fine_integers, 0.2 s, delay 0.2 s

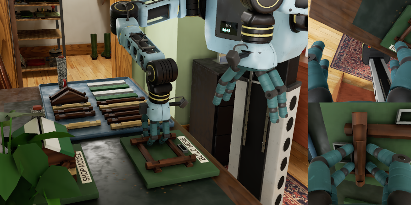R 428 -77 37, -8 -19 -98, 44 87 -21, 19, tips 19 -17 130, 19 18 130, -19 18 131, -19 -17 131. L 508 264 254, 0 0 -100, 0 -100 0, 112, tips 19 66 131, 19 -66 131, -19 -66 131, -19 66 131. Base. Camera 1165 617 527, -68 -64 -35, -69 72 1
42755,-7749,3714,-7131,-30063,3245,1884,1858,-1710,12999,1857,1794,13034,-1857,1796,13076,-1857,-1705,13061,50757,26406,25417,31399,-2,-45,11170,1856,6610,13104,1857,-6607,13104,-1857,-6607,13104,-1857,6614,13101,0,0,0

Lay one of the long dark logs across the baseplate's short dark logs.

42836,-7620,4586,-7133,-30065,3239,2600,1858,-2080,13051,1857,2092,13123,-1857,2059,13068,-1857,-2038,13055,50748,26413,25426,31395,-3,-44,11170,1856,6610,13104,1857,-6607,13104,-1857,-6607,13104,-1857,6614,13101,1,0,2
